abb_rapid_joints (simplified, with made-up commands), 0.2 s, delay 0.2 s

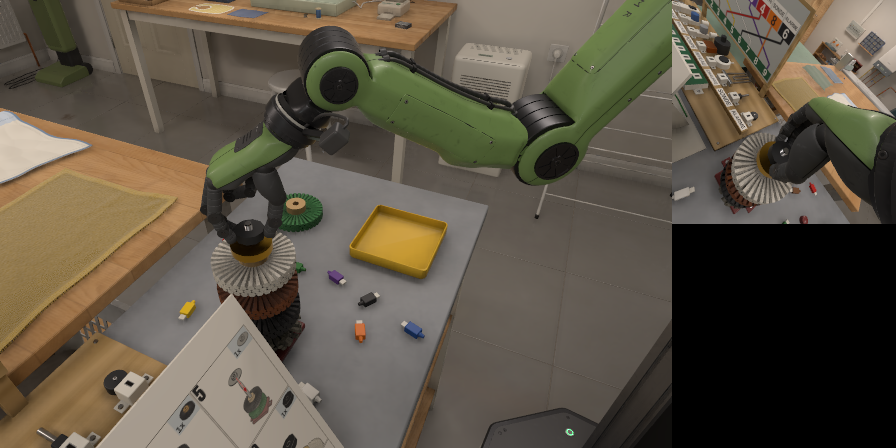R joints 27 5 92 -81 8, 625 -202 230, 3 0 -100, 99 -14 3, 31, tips 15 22 125, 24 67 126, 6 67 126, -10 40 61. Torso joints 852. Camera 604 251 594, -15 -76 -63, -98 21 -1
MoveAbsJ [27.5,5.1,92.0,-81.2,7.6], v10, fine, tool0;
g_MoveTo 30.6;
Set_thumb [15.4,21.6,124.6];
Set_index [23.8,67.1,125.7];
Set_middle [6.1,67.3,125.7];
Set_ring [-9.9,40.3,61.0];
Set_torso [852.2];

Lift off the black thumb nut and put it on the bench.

MoveAbsJ [29.8,5.3,94.9,-86.3,7.4], v150, fine, tool0;
g_MoveTo 15.4;
Set_thumb [15.9,30.1,122.6];
Set_index [22.9,62.6,124.7];
Set_middle [6.1,63.2,123.6];
Set_ring [-9.9,40.8,58.1];
